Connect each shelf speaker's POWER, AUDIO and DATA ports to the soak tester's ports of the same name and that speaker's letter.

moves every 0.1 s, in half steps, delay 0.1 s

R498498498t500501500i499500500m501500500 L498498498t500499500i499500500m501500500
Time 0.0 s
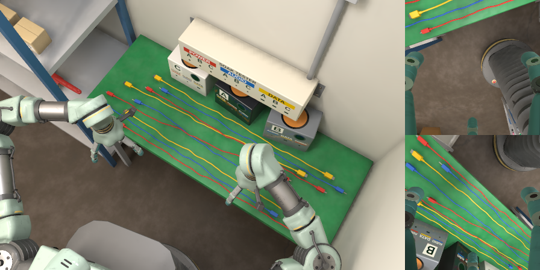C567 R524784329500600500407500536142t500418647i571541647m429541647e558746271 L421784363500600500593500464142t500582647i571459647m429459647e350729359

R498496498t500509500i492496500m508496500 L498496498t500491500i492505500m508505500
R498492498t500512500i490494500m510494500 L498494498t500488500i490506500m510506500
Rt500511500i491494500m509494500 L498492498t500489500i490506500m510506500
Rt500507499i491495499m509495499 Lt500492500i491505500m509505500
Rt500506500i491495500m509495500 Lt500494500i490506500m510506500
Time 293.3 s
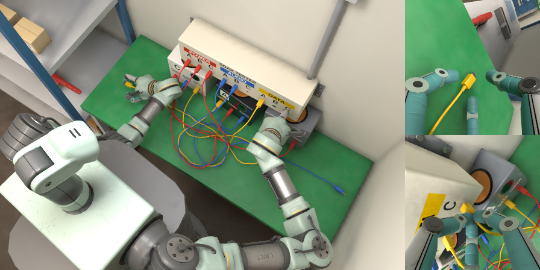C567 R551785381535567565461574444002t500493644i510504647m491503647e553748277 L417830441429557542451418529045t500530646i526485646m474485646e418787360

R494498495t500493501i499501498m500501498 L514530503500498500500
R493498493t500483502i510507500m489508500 L511536511502496502500t500496500i496502500m504502500
R493496491t500479502i517511500m482512500 L503532514t500496500i496502500m504502500
R490492483i516511501 L493526513t500496500i496502500m504502500
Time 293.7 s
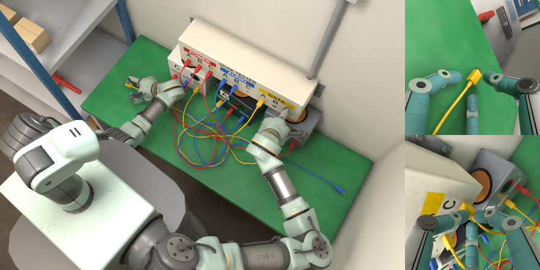C567 R551785381535567565461574445025t500477646i517509646m483509646e553749276 L419835443428556541451417528035t500525646i522487646m478487646e421785364

R484490474i510506500 L489520509t500496500i496503500m504502500
R479488466i504502500 L489520505t500496501i496500501m503501501
R476488462t500499500 L488518503t500496500i496499501m503499501
R476486462 L490516503t500495500i495498501m503498501
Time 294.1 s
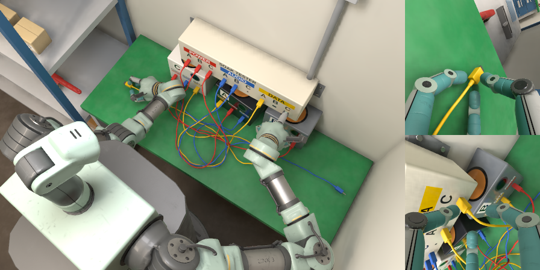C567 R549783375535567566461574445044t500470647i526515646m474515646e554748272 L419837444428556541451417527022t500520647i519495646m483495645e421784366

R475486463 L490516503t500494500i495497501m504497502
R477486470 L490514501t500495500i494496501m504497502
R480488474 Lt500495500i494496501m504497502
R486492483 Lt500495500i493496501m505497501
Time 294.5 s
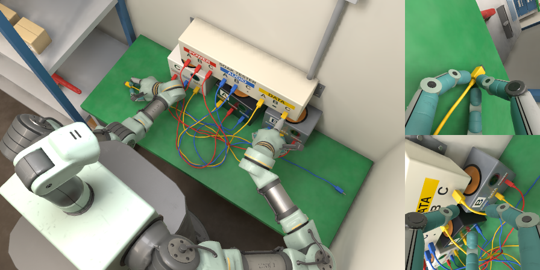C567 R545782370535567566462574445044t500470647i526515646m474515646e554748268 L419838444428556541451417527012t500513647i516499646m487498646e421783366

Lt500497500i493496501m505497501
R496496498 Lt500500499i493496501m506497501
Li493497500m506498500
L490506499i493498500m506498500
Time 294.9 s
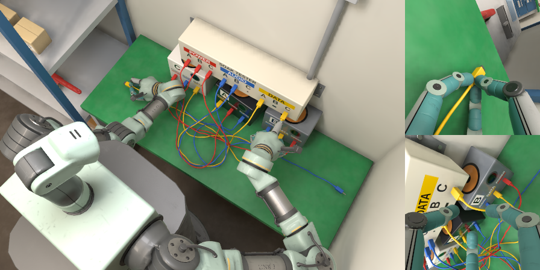C567 R545781369535567566461574445044t500470647i526515646m474515646e554748268 L419838444428556541451417527006t500513647i511501647m491500646e421783367

L492502499t500497499i495496499m504497499
L490496499t500493497i490499496m508499496
L492488499m509500496
L492476497
L494464497
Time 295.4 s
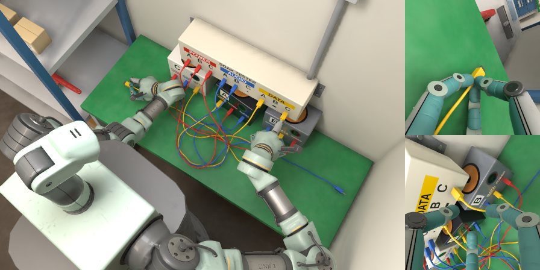C567 R545781369535567565461574445044t500470647i526515646m474515646e554748267 L418837444428556541451417528003t500510645i509498647m491498646e420784365

L498456498
L498458498t500496499i490502495m510503495
L498470498t500495498i489503494m511503494
Lt500496499m510503495
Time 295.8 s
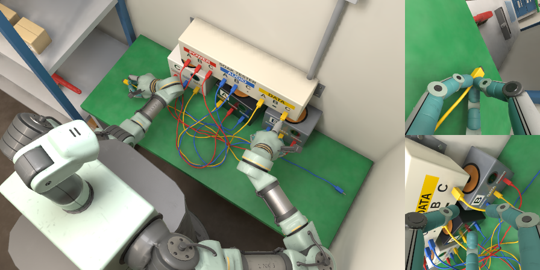C567 R545781369535567566462574445044t500470647i526515646m474515646e554748267 L418831444428556541451417528002t500509645i509498647m491498647e420785363

Lt500498499i491502496m509502496
L498496500t500498499
Lt500497499m509503496
Lt500496498i489503494m511504494
Lt500495498i488504494m512504494e497496512
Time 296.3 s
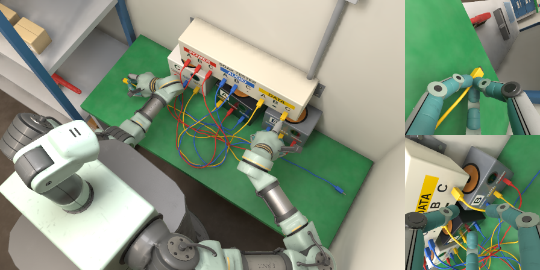C567 R545781369535567565461574445044t500470647i526515646m474515646e554748267 L418830444428556541451417528002t500508645i509498647m491497647e420785363

Lt500495497i487505493m513505493e484498521
Lt500497499i490503495m510503495e475498528
Lt500498499m509503496e469498533
Le471496533
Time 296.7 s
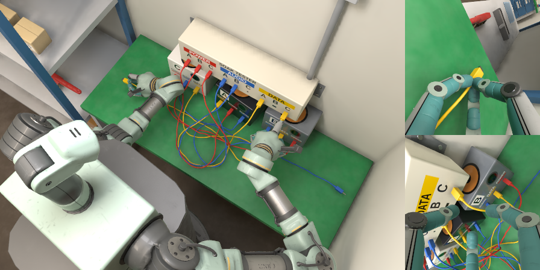C567 R545781369535567565461574445044t500470647i526515646m474515646e554748267 L418830444428556541451417527001t500508645i509498647m492498647e416785366

Lt500497499i489503495m511504495e471494535
Lt500496498i488504494m512504494e473494536
Lt500495497i487505493m513505493e474492538
Lt500494497i485505492m514506492e476490536
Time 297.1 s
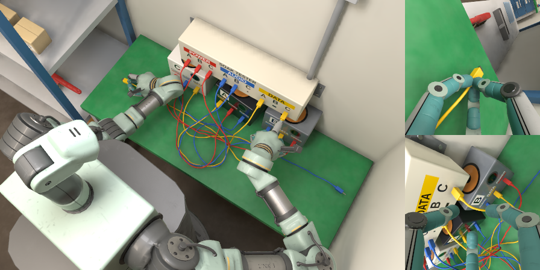C567 R545781369535567565461574445044t500470647i526515646m474515646e554748267 L418830444428556541451417527001t500507645i509498647m492498647e411784371

Lt500493496i484506491m515506491e478488536
Lt500492496m516507490e480486536
Lt500496498i488504494m512504494e480486538
Lt500498499i490502495m509503495e482484538
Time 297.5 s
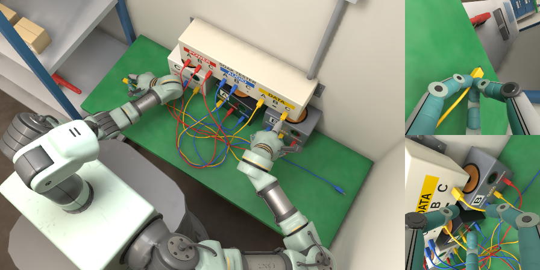C567 R545781369535567566462574445044t500470647i526515646m474515646e554748267 L418830444428556541451417527000t500507645i509498647m492498647e407783376

Li490503495m510503495e484482539
Lt500496498i489503494m511504494e486480539
Li488504494m512505494e488478539
Lt500494497i487505492m513505492e488478539
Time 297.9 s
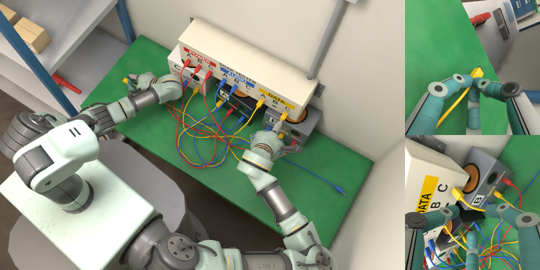C567 R545781369535567566462574445044t500470647i526515646m474515646e554748267 L418830444428556541451417527001t500507645i509498647m492498647e404781381

Li485505492m514506492e490478539
Lt500493496i484506491m516506491e492476539
Lt500497499i489503495m511503495e494474540
Lt500498499i490502495m510503495e496470540
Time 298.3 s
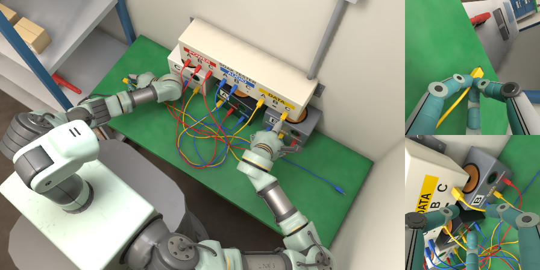C567 R544781369535567565462574445044t500470647i526515646m474515646e554748267 L418830444428556541451417527000t500507645i509498647m492498647e401777388

Lt500497499i490503495e498468540
Lt500496498i488504494m512504494e500466542
Lt500495497i487504493m513505493e502464542
Lt500494497i486505492m514506492e504464543
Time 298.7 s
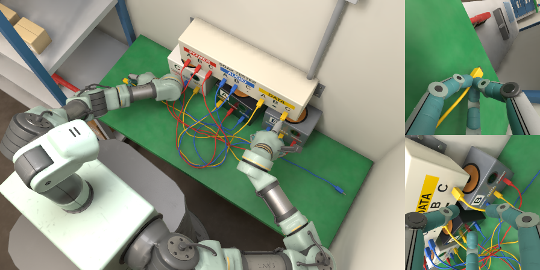C567 R544781369535567565462574445044t500470647i526515646m474515646e554748267 L418830444428556541451417527001t500507645i509498647m492498647e400772395

Li485506491m515506491e508462541
Lt500493496i484506490m516507490e510460539
Lt500492496i483507490m517507490e515458538
Lt500495498i487504493m513505493e518456538
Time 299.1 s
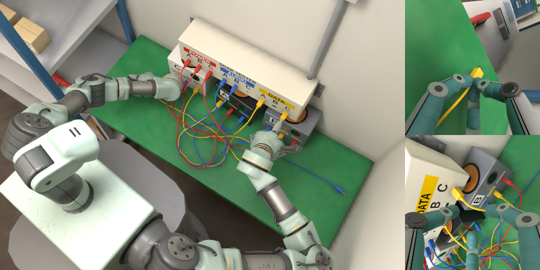C567 R544781369535567565462574445044t500470647i526515646m474515646e554748267 L418830444428556541451417528000t500506645i509498647m492498647e400765401

Lt500498499i490503495m510503495e521456536
R498498496500502500500 L498494496e521458532
R503496488500506500500 L503484486500504500500t500496498i488504494m512504494e510466525
R508494479500514498500 L509472471500510500500i487504493m513505493
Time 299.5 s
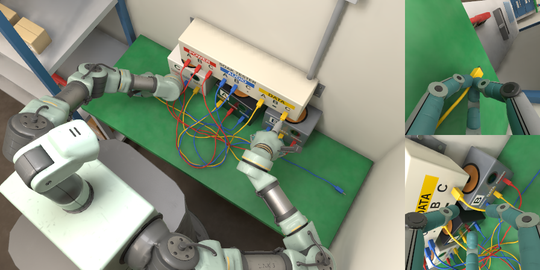C567 R545781369535567565461574445044t500470647i526515646m474515646e554748267 L418830444428556541451417528001t500507645i509498647m492498647e402760406

R516494463500522496500 L521456450500518500500t500494497i486505492m514505492e492474519
R523498450500532496500 L535442431500526500500i485506492m515506492e505458529
R532506435498538496500 L548430418500534500500t500493496i484506491m516507491e538428540
R537514425498544496500 L555424407500538500500t500492496i483507490m517507490e574404541
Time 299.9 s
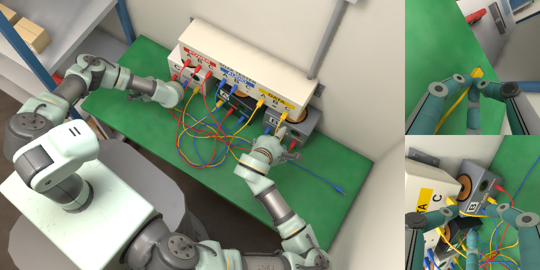C567 R548781363545566560455575451044t500470647i526515646m474515646e554749265 L422823436434556549454417533000t500507645i509498647m492498647e401754410

R542522420499548494500 L561422403500540502500e605392532
R542526418501548494500 L565422404500540502500
R542532416501548492500 L569426406502542502500
R542534416499548494500 L575430407502542502500
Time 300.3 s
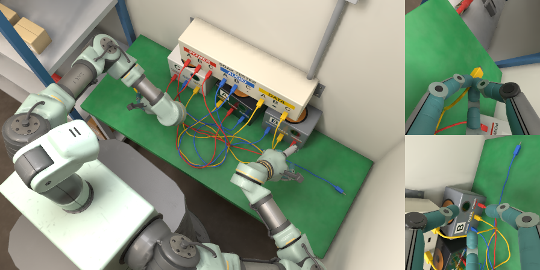C567 R556786347562565544445576465044t500470647i526515646m474515646e550754259 L435809419449556565465417544000t500506645i509498647m492498647e420735415

R542538418499550494500 L581434409502542502500
R542542418499550494500 L587438412502542502500
R542550420499548494500 L591442414500542502500
R542556422499548494500 L594446417500542500500
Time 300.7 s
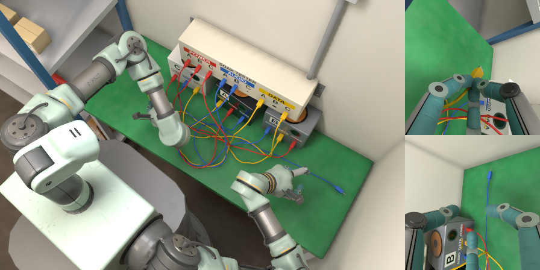C567 R564793333574563524440578481044t500470647i526515646m474515646e546759253 L450799405466555577478416550000t500506645i509498647m492498647e442724408

R539564423499548494500 L596450419500544500500t500494497i485505492m515506492
R537572427499548494500 L600454421502544500500t500498499i490503495m510503495
R537580429499548492500 L602458423502544500500t500497498i489503494m511504494
R535586433501548492500 L606460426500542500500t500496498i487504494m512505493
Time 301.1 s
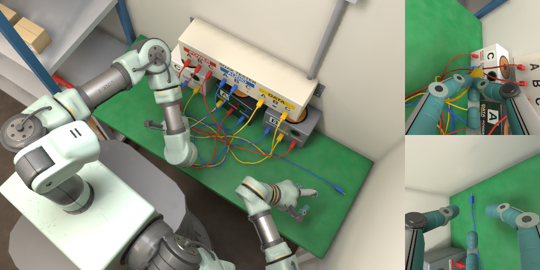C567 R572805320580561502440580498044t500470647i526515646m474515646e540765250 L468791392487554583491416554000t500507645i509498647m492498648e458716395

R532586439501544494500 L607462428500542500500t500495497i486505492m514505492
R525582448500538496500 L609464430500542500500t500494497i485506492m515506492
R520568460498530496500 L611466434502544500500t500493497i484506491m516507491
R513550471498522498500 L612466438502544500500t500492496i483507490m517507490e524504464
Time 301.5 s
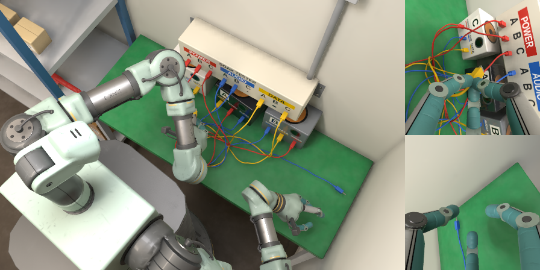C567 R577820310580558483443581512044t500470647i526515646m474515646e535770251 L487786380507554584505416554000t500507645i509498647m492498648e466713385

R506528482500514498500 L616470445500544500500e512522475
R501512492 L619474451500544500500e501534490
L624482464500544500500e483566506
L626488482500544498500e466596517
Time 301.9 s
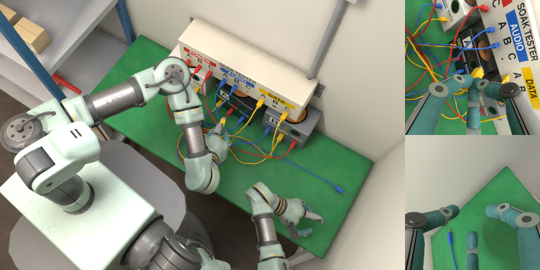C567 R578824307579557478445582515044t500470647i526515646m474515646e534772252 L505782372525554580517416551000t500506645i509498647m492498648e468715382

L623502512500538498500e458604520
L615512539502532498500e464578519
L603518556502526498500
L589518559502522498500
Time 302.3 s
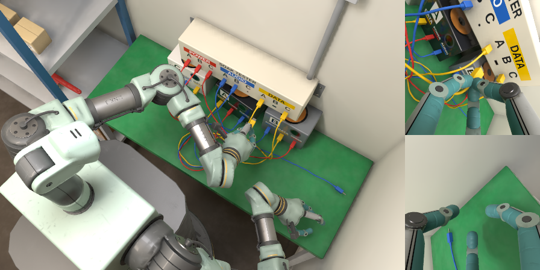C567 R578824308579557478445582515044t500470647i526515646m474515646e534772253 L529783375542554573528416546000t500506645i509498647m492497648e463730384

L569512551500516498500
L546508541
L524504526
hold
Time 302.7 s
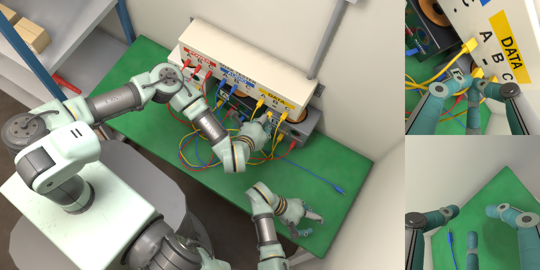C567 R578824307579557478445582515044t500470647i526515646m474515646e534772252 L539785382547554570531416544000t500506645i509498647m492497648e463729385

L500498504500502500500
L498496502
hold
hold
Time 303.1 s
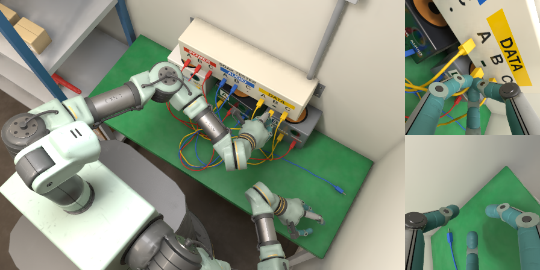C567 R578824307579557478445582515044t500470647i526515646m474515646e534772252 L540785383547554570531416544000t500506645i509498647m492497648e463728385

L496496502497498494500
L496496504491498489500
L495496506487498485500
L495494508487498485500
L497494510
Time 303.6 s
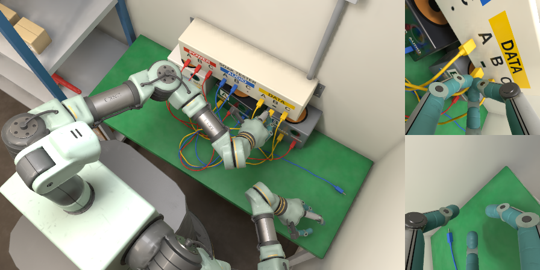C567 R578824307579557478445582515044t500470647i526515646m474515646e534772252 L540785383550554568526416548000t500506645i509498647m492497648e461729388

L501496512497498494500
L503496512
L505496511500500498500
hold
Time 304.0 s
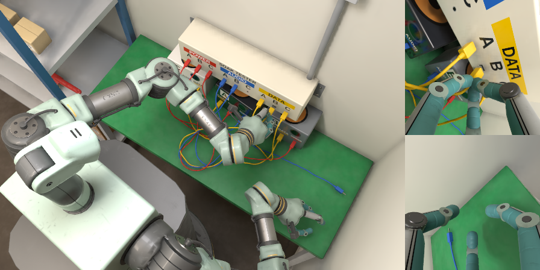C567 R578824308579557478445582515044t500470647i526515646m474515646e534772252 L540785385551554567522416550000t500506645i509498647m492497648e460729389

Lt500496498i487505493m513505493
Lt500498499i489503495m510504495
hold
hold
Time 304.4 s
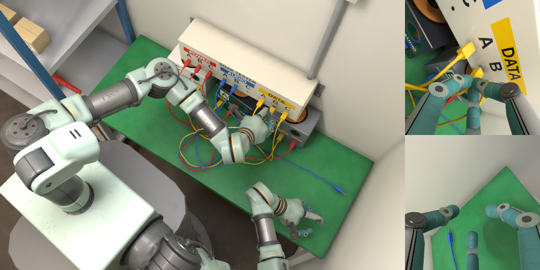C567 R578824307579557478445582515044t500470647i526515646m474515646e534772252 L540785385551554567522417550000t500506645i509498648m492497648e460728389

hold
L500496504
L503496510
L506496517
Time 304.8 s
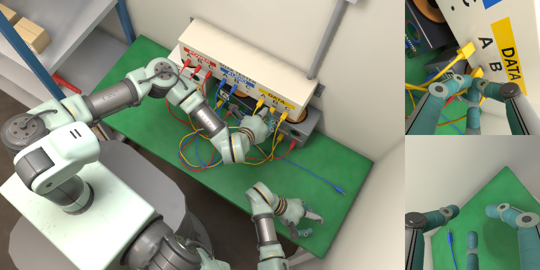C567 R578824307579557478445582515044t500470647i526515646m474515646e534772252 L541785385551554567522417550000t500506645i509497648m492497648e460728389

L510494521
L512494525500500498500
L511492527
L511492529t500498499i489507494m511506494
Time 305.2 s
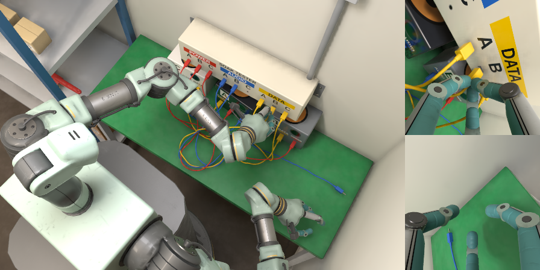C567 R578823307579557478445582515044t500470647i526515646m474515646e534772253 L541785386551555566523417551002t500506645i509494648m492495649e460728389

L498498502500500500500
hold
hold
hold
